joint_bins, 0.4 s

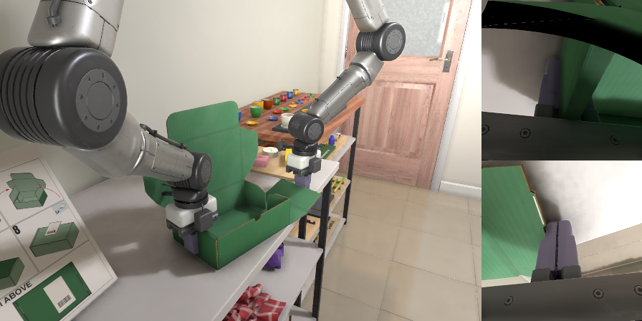R joints -23 37 -59 98 -3 -55 74, 25 -209 25, 0 0 -100, -11 -99 0, 0. L joints -15 35 -64 97 1 -59 62, 67 179 25, 0 0 -100, -11 -99 0, 9. Torso joints 728. Base. Camera -389 576 457, 59 -72 -37, -78 -63 -1

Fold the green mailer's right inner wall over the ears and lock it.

125 128 128 149 127 110 127 109 128 128 128 128 128 128 128 18 128 128 128 128
